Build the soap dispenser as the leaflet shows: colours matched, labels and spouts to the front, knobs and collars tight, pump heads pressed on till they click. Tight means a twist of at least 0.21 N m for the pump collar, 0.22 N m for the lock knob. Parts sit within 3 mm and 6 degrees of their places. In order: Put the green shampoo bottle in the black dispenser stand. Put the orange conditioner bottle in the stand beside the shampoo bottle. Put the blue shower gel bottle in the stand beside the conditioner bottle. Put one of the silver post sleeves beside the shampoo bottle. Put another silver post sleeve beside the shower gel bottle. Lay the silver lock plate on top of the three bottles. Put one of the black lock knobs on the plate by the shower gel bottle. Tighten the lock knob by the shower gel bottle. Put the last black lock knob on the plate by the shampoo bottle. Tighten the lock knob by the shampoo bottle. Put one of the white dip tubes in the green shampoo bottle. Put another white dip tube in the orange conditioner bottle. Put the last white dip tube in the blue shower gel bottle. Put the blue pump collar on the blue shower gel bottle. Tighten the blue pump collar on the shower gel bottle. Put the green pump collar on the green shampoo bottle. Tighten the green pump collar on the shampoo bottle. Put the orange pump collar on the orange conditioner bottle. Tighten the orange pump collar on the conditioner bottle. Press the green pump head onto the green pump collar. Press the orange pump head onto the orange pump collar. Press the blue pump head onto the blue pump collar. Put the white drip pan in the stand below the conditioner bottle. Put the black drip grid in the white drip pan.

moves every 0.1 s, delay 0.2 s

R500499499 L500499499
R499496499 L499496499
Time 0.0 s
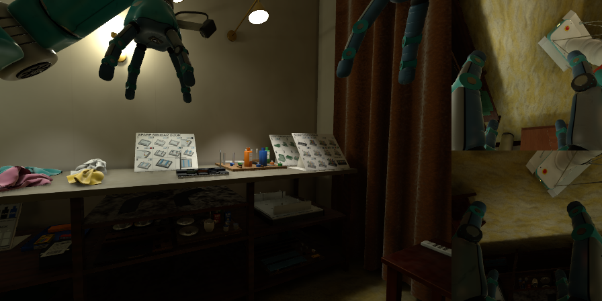C503 R552477296500600500415500553126t500427623i572500623m500572623r428500623e597454249 L471475324500600500585500448126t500573623i573500623m500427623r427500623e408456328 E531502

R499490499e499493500 L499491499e499492499
R499483499e499486499 L499484499e499484498
R499478498e499480498 L499478498e499479497
R499475498e498478498 L500475498e500478498
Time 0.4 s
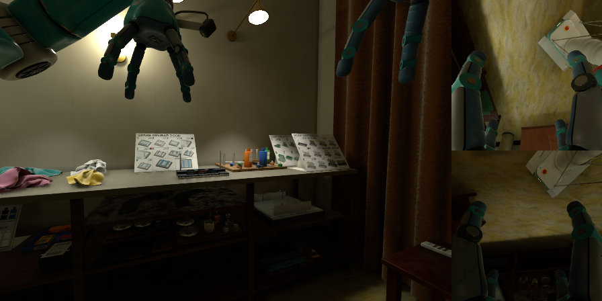C503 R552476295500600500415500553126t500427623i572500623m500572623r428500623e597454249 L471475324500600500585500448126t500573623i573500623m500427623r427500623e408456328 E531502

R500471499e496475498 L500470499e502476498
R500475500e497478498 L500474500e501479499
R499479499e498480499 L499479499e500481499
R499479499e499480499 L499479499e499480499
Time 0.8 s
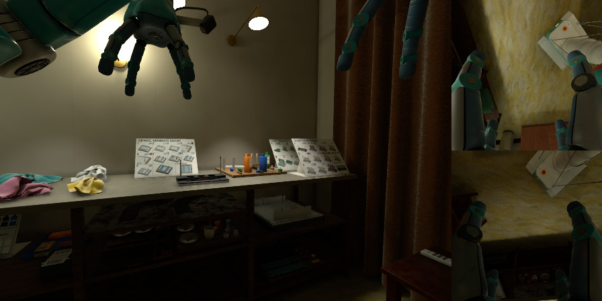C503 R552475295500600500415500553126t500427623i572500623m500572623r428500623e596454248 L471474324500600500585500448126t500573623i573500623m500427623r427500623e408455327 E531502

R500477499e499479498 L500477499e499478499
R500477499e499479498 L500477499e500478499
R500477500e499479499 L500477499e500479499
R499477500e498478499 L500477500e500479499
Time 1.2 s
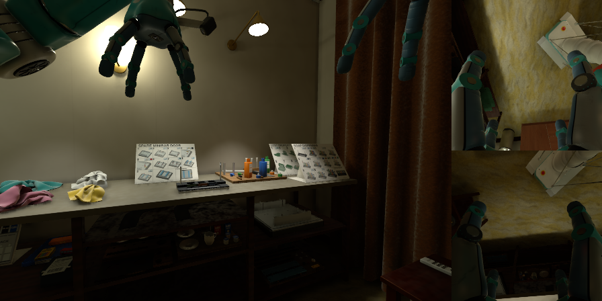C503 R552475295500600500415500553126t500427623i572500623m500572623r428500623e595455248 L471474324500600500585500448126t500573623i573500623m500427623r427500623e408457327 E531502

R499478499e499479499 L500478500e500480499
R500479499e500480499 L499479499e499480499
R500480499e500481499 L499480499e498480499
R500484499e501484499 L500484499e498482499
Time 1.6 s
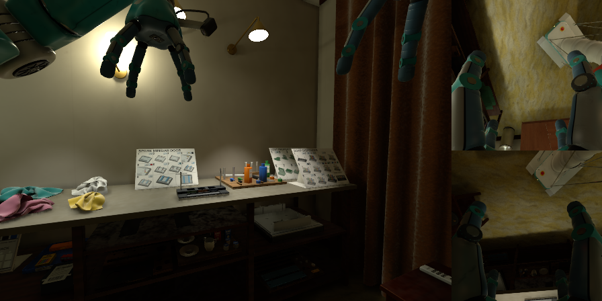C503 R552476296500600500415500553126t500427623i572500623m500572623r428500623e595455247 L472474324500600500585500448126t500573623i573500623m500427623r427500623e409457326 E531502

R500491499e501491500 L500491499e498489500
hold
R499498500
hold
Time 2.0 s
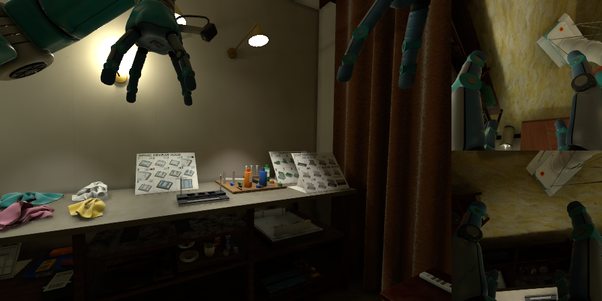C502 R552478296500600500415500553126t500427623i572500623m500572623r428500623e595456247 L472477324500600500585500448126t500573623i573500623m500427623r427500623e408457326 E531502

hold
hold
B501500500
B505500502
B511500504
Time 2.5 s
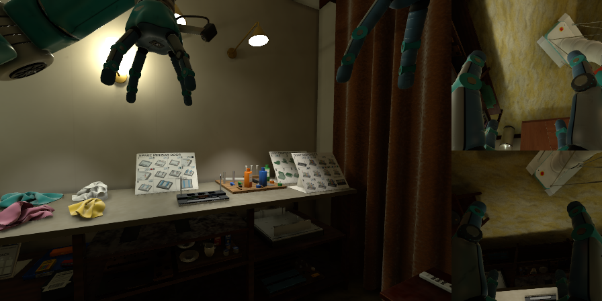C503 R552478296500600500415500553126t500427623i572500623m500572623r428500623e595456247 L472477324500600500585500448126t500573623i573500623m500427623r427500623e408457326 E531502

B517500506
B523500509
B528501511
B533501512
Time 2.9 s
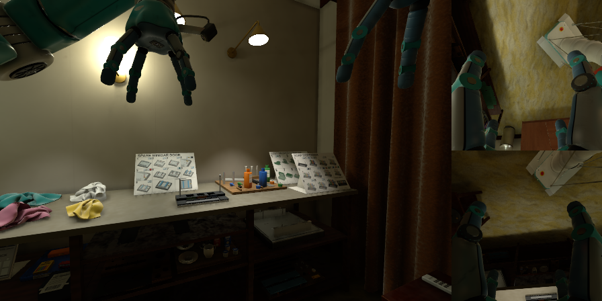C502 R552478296500600500415500553126t500427623i572500623m500572623r428500623e595456247 L472476324500600500585500448126t500573623i573500623m500427623r427500623e408457326 E531502

B539502510
B545502511
B549503511
L500499501 B553503512
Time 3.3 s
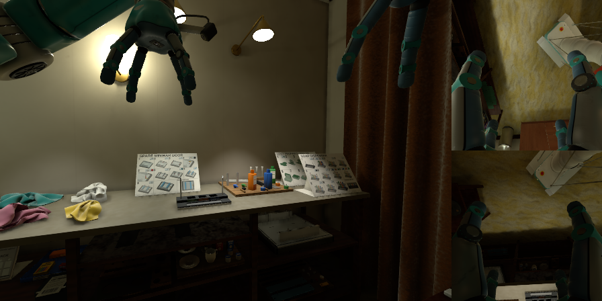C502 R552477296500600500415500553126t500427623i572500623m500572623r428500623e595456248 L472476324500600501585500448126t500573623i573500623m500427623r427500623e408457326 E531502

B557503510
B561504510
B564504510
B566504507
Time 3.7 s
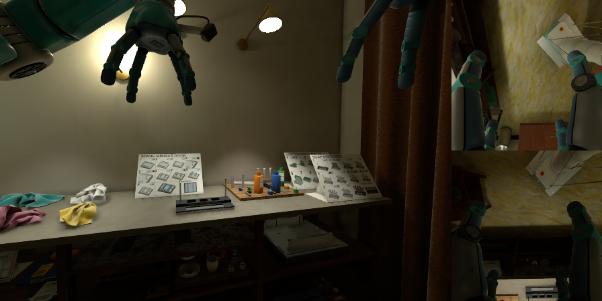C502 R552478296500600500415500553126t500427623i572500623m500572623r428500623e595456248 L472476324500600501585500448126t500573623i573500623m500427623r427500623e408457326 E531502

B569504506
B571504504
B572504503
B574504502
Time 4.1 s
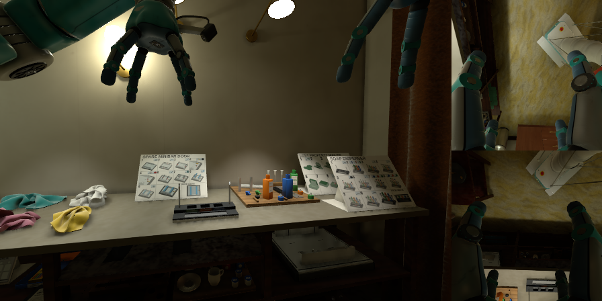C503 R552478296500600500415500553126t500427623i572500623m500572623r428500623e597456252 L472477324500600500585500448126t500573623i573500623m500427623r427500623e409457328 E531502

B575503502
B574503502
B573503504
B573503503
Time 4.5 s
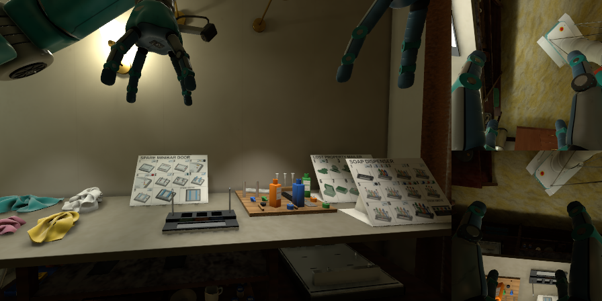C503 R552478296500600500415500553126t500427623i572500623m500572623r428500623e595456247 L472476324500600500585500448126t500573623i573500623m500427623r427500623e408457326 E531502

B571503502
B568503502
B566503501
B563503499
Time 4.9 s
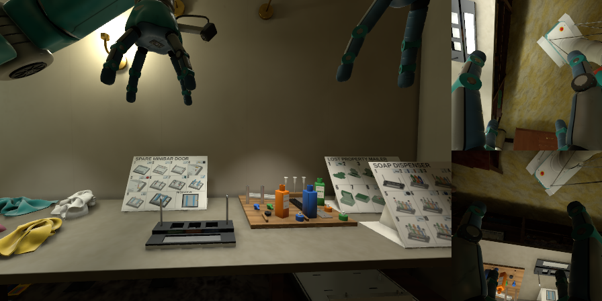C503 R552478296500600500415500553126t500427623i572500623m500572623r428500623e597456251 L472476324500600501585500448126t500573623i573500623m500427623r427500623e409457328 E531502

B559503499
B555503498
B551503496
B547503494
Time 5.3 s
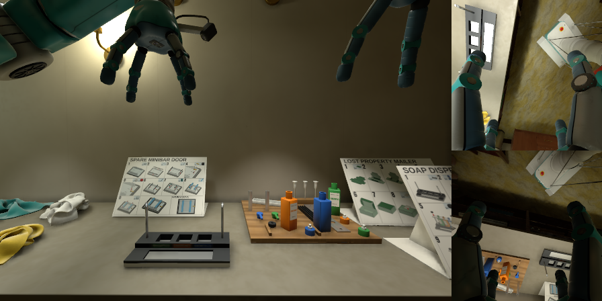C503 R552478296500600500415500553126t500427623i572500623m500572623r428500623e595456247 L472476324500600500585500448126t500573623i573500623m500427623r427500623e408457325 E531502

B542503493
B536503492
B530503490
B525503488
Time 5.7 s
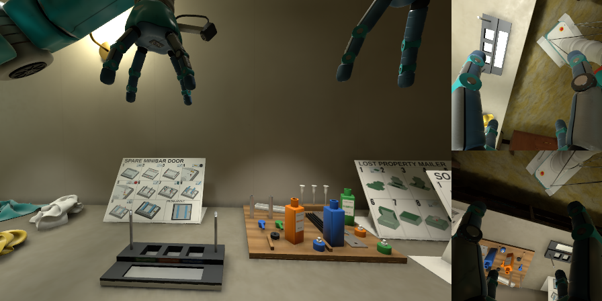C503 R552478296500600500415500553126t500427623i572500623m500572623r428500623e595456247 L472476324500600500585500448126t500573623i573500623m500427623r427500623e408457325 E531502

B519503486
B513503487
B507503488
hold
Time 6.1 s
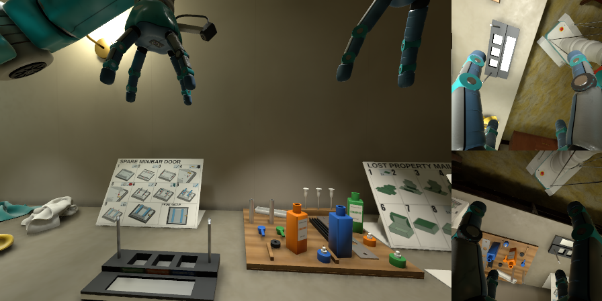C503 R552478296500600500415500553126t500427623i572500623m500572623r428500623e595456247 L472476324500600500585500448126t500573623i573500623m500427623r427500623e408457325 E531502

hold
hold
hold
hold
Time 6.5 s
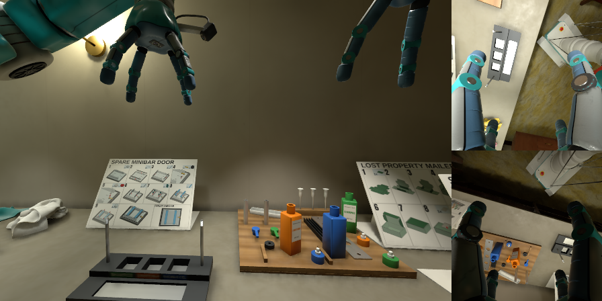C503 R552478296500600500415500553126t500427623i572500623m500572623r428500623e595456247 L472476324500600500585500448126t500573623i573500623m500427623r427500623e408457326 E531502

hold
hold
hold
hold
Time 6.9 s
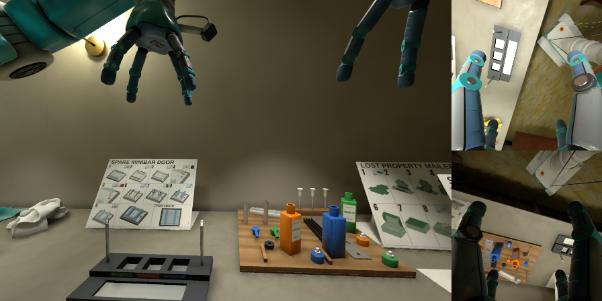C503 R552478296500600500415500553126t500427623i572500623m500572623r428500623e595456247 L472476324500600500585500448126t500573623i573500623m500427623r427500623e408457326 E531502

B500500500
B500500503
B500500508
B501500517
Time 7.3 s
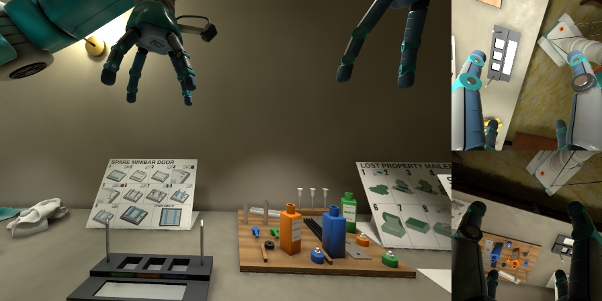C502 R552478296500600500415500553126t500427623i572500623m500572623r428500623e595456247 L472477324500600500585500448126t500573623i573500623m500427623r427500623e408457326 E531502

B501500526
R498499499 L498499499 B501501532
B502502537
B502504542
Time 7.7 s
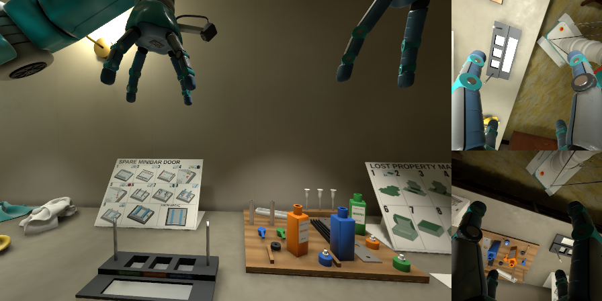C503 R552478296500600500415500553126t500427623i572500623m500572623r428500623e595456247 L472476324500600500585500448126t500573623i573500623m500427623r427500623e408457326 E531502

B502505547
B502506553
R499498500 B502509556
L499499500 B502511560
